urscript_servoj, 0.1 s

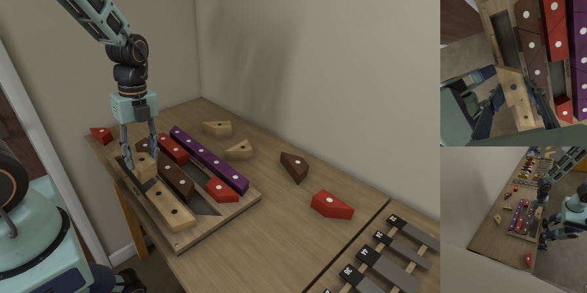R joints -10 10 16 133 -1 43 -63, 305 137 121, -10 -1 -99, 99 0 -10, 54. Torso joints 382. Base. Camera 137 -432 537, 50 65 -57, 78 -62 -3
servoj([-0.1684, 0.1779, 0.2814, 2.3167, -0.0238, 0.7532, -1.1067])
rq_move(156)
set_torso([0.382])
set_base([0.000, 0.000, 0.0000])

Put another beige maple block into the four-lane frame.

servoj([-0.1793, 0.1969, 0.2841, 2.3169, -0.0304, 0.7343, -1.0882])
rq_move(172)
